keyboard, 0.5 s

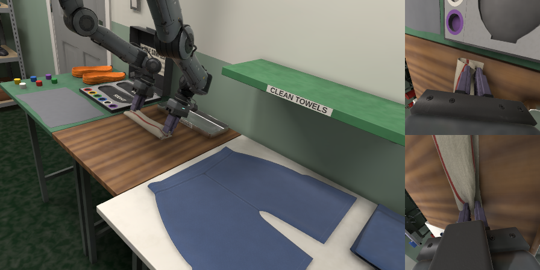R -70 579 1039, -32 89 -32, 63 45 64, 14. L -236 579 1205, -32 89 -32, 63 45 63, 14. Base. Camera 1426, 6 49 87, 99 -12 0

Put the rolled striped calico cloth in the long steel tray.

R> a4 r33 s12 i11 l12 z40 L> a11 r34 s7 i12 l12 z40
